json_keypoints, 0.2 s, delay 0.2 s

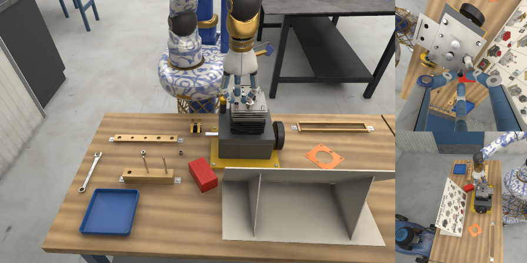R 423 274 998, 0 1 -100, 98 21 0, 21, tips 0 -19 146, 16 9 147, -16 9 146. Base. Camera 1024 341 1450, -68 -22 -70, -26 96 -4
{"arm": {"points": [423.7, 273.0, 1117.6, 403.5, 269.8, 997.6, 443.3, 278.4, 997.6], "thumb": [0.0, -18.5, 146.4], "index": [16.0, 9.0, 146.8], "middle": [-15.8, 9.1, 146.3]}, "base": [0.0, 0.0, 0.000]}

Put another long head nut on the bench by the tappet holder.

{"arm": {"points": [422.5, 271.8, 1101.9, 402.5, 268.8, 982.0, 442.0, 277.1, 981.9], "index": [15.3, 9.4, 146.8], "middle": [-15.9, 9.2, 146.3]}, "base": [0.2, 0.0, 0.000]}
